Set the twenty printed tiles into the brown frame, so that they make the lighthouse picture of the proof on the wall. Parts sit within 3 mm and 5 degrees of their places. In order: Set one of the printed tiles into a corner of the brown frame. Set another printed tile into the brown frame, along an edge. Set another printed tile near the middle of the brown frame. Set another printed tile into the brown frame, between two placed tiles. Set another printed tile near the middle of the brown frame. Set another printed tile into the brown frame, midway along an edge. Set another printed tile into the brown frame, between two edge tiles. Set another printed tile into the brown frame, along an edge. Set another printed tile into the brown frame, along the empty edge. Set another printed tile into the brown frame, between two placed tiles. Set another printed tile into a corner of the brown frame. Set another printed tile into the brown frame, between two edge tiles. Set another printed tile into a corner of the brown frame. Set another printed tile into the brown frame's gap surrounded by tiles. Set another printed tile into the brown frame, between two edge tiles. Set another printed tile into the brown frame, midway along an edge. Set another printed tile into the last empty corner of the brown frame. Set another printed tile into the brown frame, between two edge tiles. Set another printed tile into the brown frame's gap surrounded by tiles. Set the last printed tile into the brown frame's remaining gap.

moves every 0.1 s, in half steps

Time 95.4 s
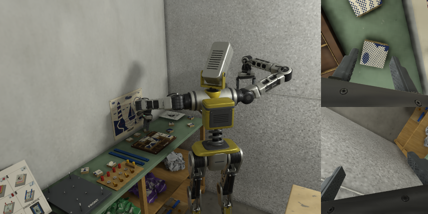C520 R653639705500600500401500489110e697600650 L457721728486599494461500592056e458645663

L500524500
L498514499500500500479
L500508500
L500504500
hold
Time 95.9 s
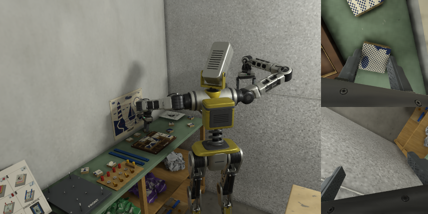C520 R653639705500600500401500489110e697600650 L457726728486599494461500592045e459647663

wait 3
L500494500
L500482500
L500462497500504500500
L497450490500512500500
L494462472500534500500
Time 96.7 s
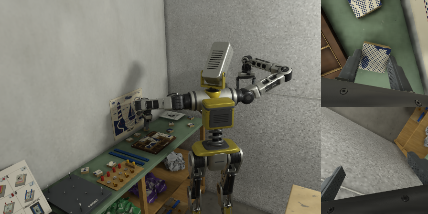C520 R653639705500600500401500489110e697600650 L457720727486599494464500593045e457644661

L490480454500556500500
L488494437500576500500e462474425
L485498428500590500500
L485500422500596500500
L486500421498598499500
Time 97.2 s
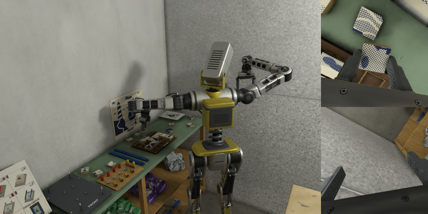C520 R653639705500600500401500489110e697600650 L453716710485599506536500593045e447637640

L486500421498598499500
L485500422500598500500
L485500422500598500500
L483500421500600500500
L483502421500600500500
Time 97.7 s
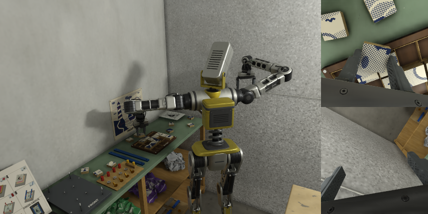C520 R653639705500600500401500489110e697600650 L449716688496599515596500527045e446630615

L485500422500598500500
L487502426499594502500e513480441
L488504435499584502500e513488451
L490506454500562500500
L492508471500540500500
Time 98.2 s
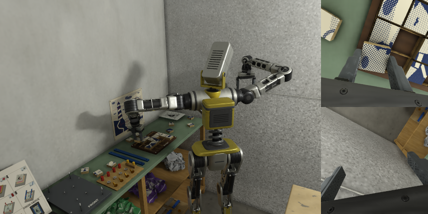C520 R653639705500600500401500489110e697600650 L446717670508599514588500452045e449625601

L497506485500520500500
L499504494
hold
hold
hold
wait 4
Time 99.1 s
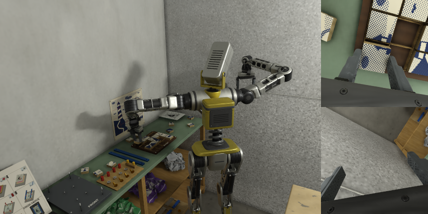C520 R653639705500600500401500489110e697600650 L445718668509599513583500444045e449624601

L502508501497502500500
L503516502
L502522501
L500524500
L500520500
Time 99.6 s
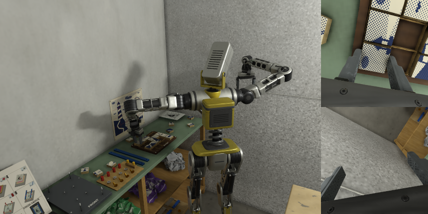C520 R653639705500600500401500489110e697600650 L445723668509599512583500444045e448626604

L500512500500500500511
hold
hold
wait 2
L500494500
L498484499
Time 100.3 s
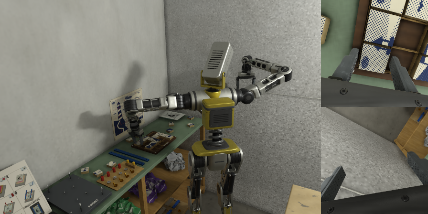C520 R653639705500600500401500489110e697600650 L446723669509599512582500443056e448626604

L497470495500498500500
L491462485500492500500
L477472464500480500500
L460486441500470500500
L444496419500458500500e526482444
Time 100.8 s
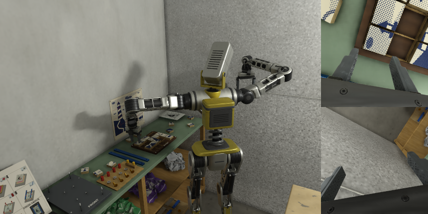C520 R653639705500600500401500489110e697600650 L441716661507599513589500455056e451621596

L434498406502450501500e531482441
L430500397500446500500e532482446
L430500395500446500500e531490451
L429500396500446500500
L429500396500446500500
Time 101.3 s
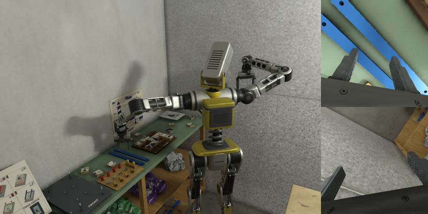C520 R653639705500600500401500489110e697600650 L424716636500599515600500498056e459618581

L429500396499446502500
L430500397499446502500
L430500397500446500500e513520480
L429500396500448500500
L430502395500448500500
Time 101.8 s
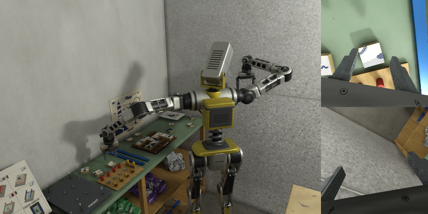C520 R653639705500600500401500489110e697600650 L405716608493599514588499548056e463622576

L434502400499448502500
L441504413499454502500
L452506432499464502500
L468506457499478502500
L484504478499488502500
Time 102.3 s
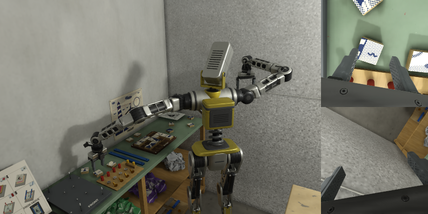C520 R653639705500600500401500489110e697600650 L389717585488599510560500580056e460630579

L495502491
hold
hold
L500516500500516500500
L497532500500532500500
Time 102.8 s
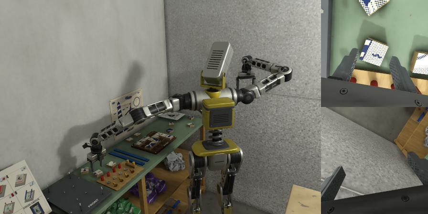C520 R653639705500600500401500489110e697600650 L388719583488599510562500578056e459632580

L499534502500524500500
L500528500
L501518498
L500510500500500500479
L500506500
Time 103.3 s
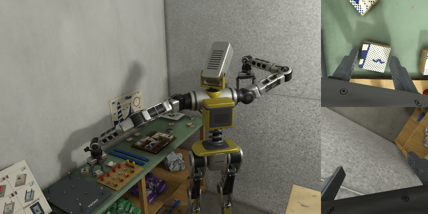C520 R653639705500600500401500489110e697600650 L388725583489599511570500571055e458639582

L499504502e504512498
hold
hold
L500504500
hold
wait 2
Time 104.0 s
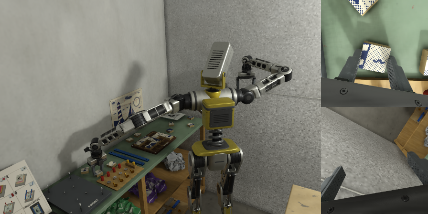C520 R653639705500600500401500489110e697600650 L388725583489599511570500571045e459640582

L500494500
L500482500
L502462507500506500500
L508450516500514500500
L518462539500534500500
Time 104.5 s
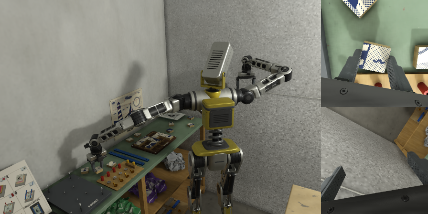C520 R653639705500600500401500489110e697600650 L389718585489599511574500568045e460634579

L529482563500556500500
L542494586500576500500
L552498602501590498500
L560500605501596498500e498492503
L564500603500598500500e496498505
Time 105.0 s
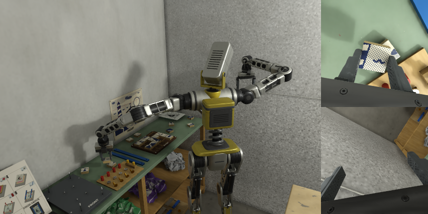C520 R653639705500600500401500489110e697600650 L399716605498599515599500511045e461628578

L569500600500598500500
L575500596501598498500
L577500593500598497500
L579500587498598499500e481502528
L584500584500598500500e481502531
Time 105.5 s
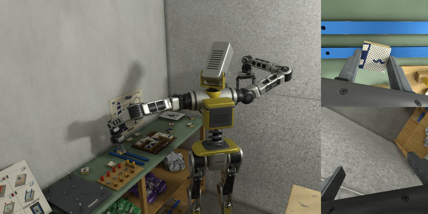C520 R653639705500600500401500489110e697600650 L421716634512599509561499420045e457627583

L587500583501598498500e480504532
L594500578501598498500
L593500575501598498500
L592502567500592500500
L586502559500582500500
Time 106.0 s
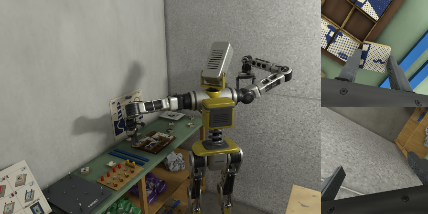C520 R653639705500600500401500489110e697600650 L446716655515599496473500404045e451627595

L565506540500560500500
L540508524500536500500
L519506512501516498500
L506504505501506498500
hold
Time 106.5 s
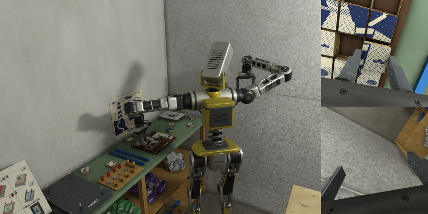C520 R653639705500600500401500489110e697600650 L456718661513599492444500417045e448628603

hold
hold
L498508499
L498516499
L501522498
L501524498
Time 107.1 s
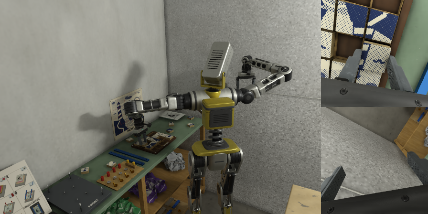C520 R653639705500600500401500489110e697600650 L456721661513599492444500417045e448628604

L500518500
L500510500499500502511
L500506500
hold
hold
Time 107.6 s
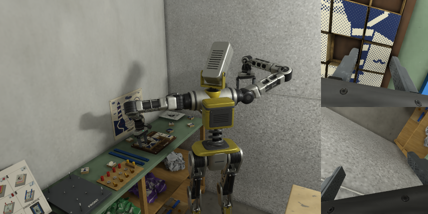C520 R653639705500600500401500489110e697600650 L456724661512599491444499417056e447629606

L500498500
L500492500
L499484502e500504487
L496472505
L490464510502502501500
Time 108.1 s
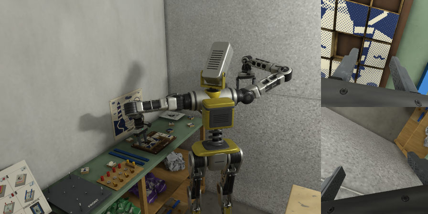C520 R653639705500600500401500489110e697600650 L455719662512599491443500418056e448629604

L473472525505504506500
L457486542509508512500
L440496560512510514500
L430498570513512515500
L427500575514514518500
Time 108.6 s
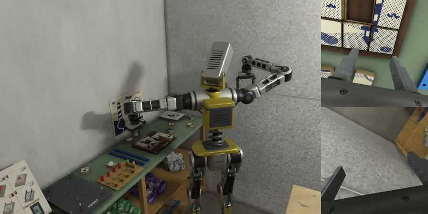C520 R653639705500600500401500489110e697600650 L440716676500600500436500423056e447630610

L427504575515514519500
L435508564513512515500
L448508551511510511500
L467506533508506509500
L483504515
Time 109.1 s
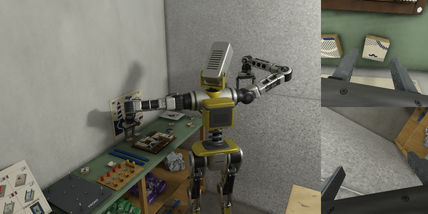C520 R653639705500600500401500489110e697600650 L427718690489599510430500429056e445632620

hold
L497500500502500501500
L500500500
hold
L500502500
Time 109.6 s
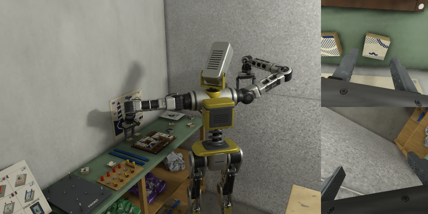C520 R653639705500600500401500489110e697600650 L426718690489599511430500429056e445632620

L500512500
L501522498
L501530498
L500532500
L500526500
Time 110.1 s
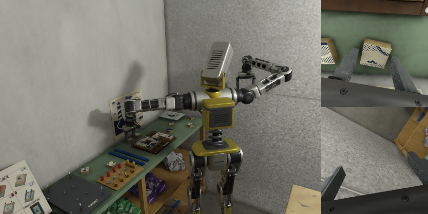C520 R653639705500600500401500489110e697600650 L426725690489599511430500429056e445633623

L500514500500500500479
L498506499
L500504500
hold
hold
L500494500
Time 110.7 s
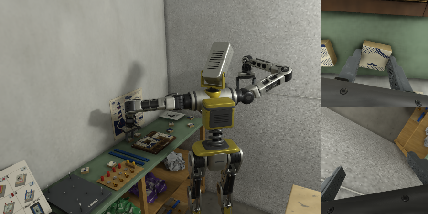C520 R653639705500600500401500489110e697600650 L426726690489599511430500429045e445633624

L500482500
L505462504
L515450507
L539460515500496500500
L563480526500492500500
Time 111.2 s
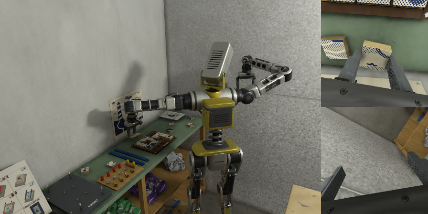C520 R653639705500600500401500489110e697600650 L432716692488599511431500427045e445632621

L587494538500490500500
L601500543498488499500
L610500545498488499500e502504560
L610500545501488498500e506500568
L602500544501488498500e511508570
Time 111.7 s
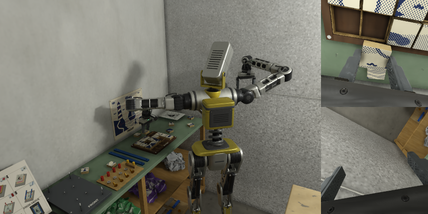C520 R653639705500600500401500489110e697600650 L460716704487599510440500420045e446633634

L592504539500490500500e514514567
L570508527500492500500e514510554
L542508518e510502536
L519506508e505500516
L508504503e502502507
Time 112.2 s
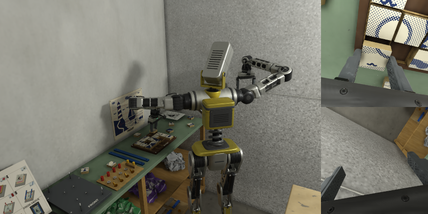C520 R653639705500600500401500489110e697600650 L473718710487599509443500418045e449635646

hold
hold
hold
L498508499
L498516499
L501522498
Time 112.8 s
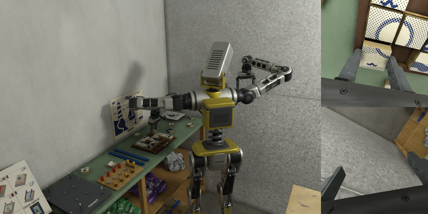C520 R653639705500600500401500489110e697600650 L473720710487599509443500418045e449636647

L501524498
L500520500
L500512500500498500511
hold
hold
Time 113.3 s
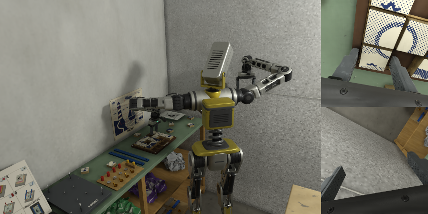C520 R653639705500600500401500489110e697600650 L474724709487599509444500417056e450637648

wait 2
L500494500
L500484500500502500500
L503470505500504500500
L510464513500506500500
L528472532498518499500
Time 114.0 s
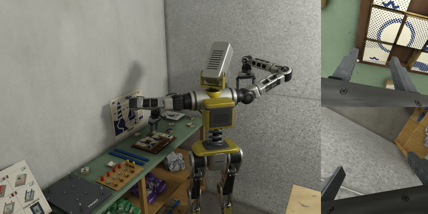C520 R653639705500600500401500489110e697600650 L474718711487599509442500419056e449636647

L545486553495530496500
L560494572494540495500
L572498584495548494500
L575500589494550495500
L577500590492550494500
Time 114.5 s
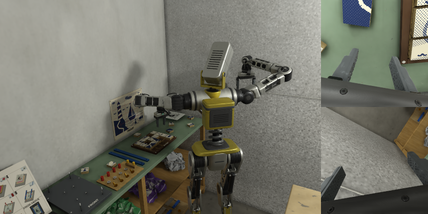C520 R653639705500600500401500489110e697600650 L491716730495600507416499446056e460638667

L577502590491552495500
L575504586492550497500
L565506576494544498500
L552510561496536499500
L532508540498522499500
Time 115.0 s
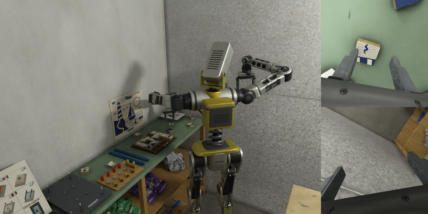C520 R653639705500600500401500489110e697600650 L509718751500600500401500486056e483642687

L515504519500512500500
L502502507500504500500
hold
L500500500
hold
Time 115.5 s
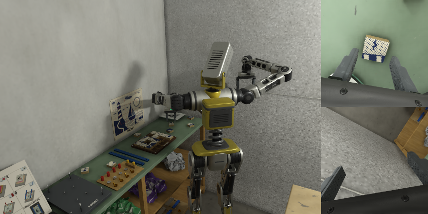C520 R653639705500600500401500489110e697600650 L511718754500600500400500491056e487643689

L500502500
L498510499
L500518497
L500524497
L500526500
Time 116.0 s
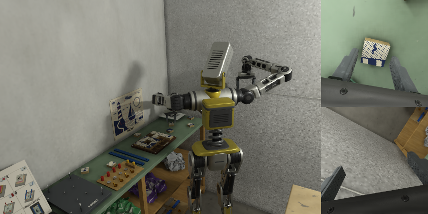C520 R653639705500600500401500489110e697600650 L511722754500600500400500491056e487645689

L500522500
L500514500
L500506500
L500502500
L500500500500500500479
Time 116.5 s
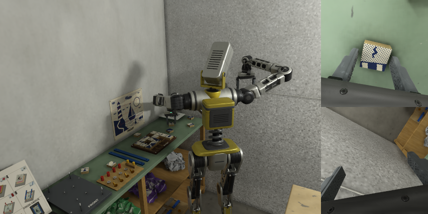C520 R653639705500600500401500489110e697600650 L512725754500600500400500491056e488647689

hold
hold
hold
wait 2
L500490500
L498478499
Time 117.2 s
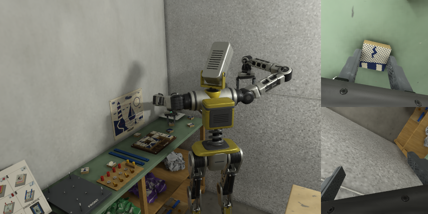C520 R653639705500600500401500489110e697600650 L512724754500600500400500491045e488646689

L497462495500496500500
L491452485500488500500
L478462463500468500500
L462480438498446499500e430474460
L448494414498428499500
